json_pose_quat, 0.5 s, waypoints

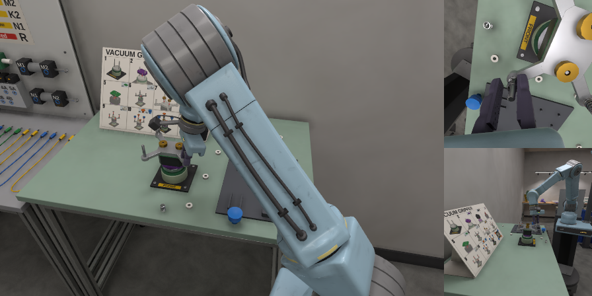R 514 -235 139, 18 18 -97, 72 -69 0, 20. Base. Camera 149 261 651, 35 -70 -62, -89 -46 2
{"arm": {"position": [0.514, -0.235, 0.139], "rotation": [0.048, -0.912, -0.390, -0.117], "gripper": 0.020}, "base": [0.000, 0.000, 0.000]}

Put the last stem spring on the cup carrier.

{"arm": {"position": [0.514, -0.238, 0.151], "rotation": [0.047, -0.912, -0.390, -0.117], "gripper": 0.021}}
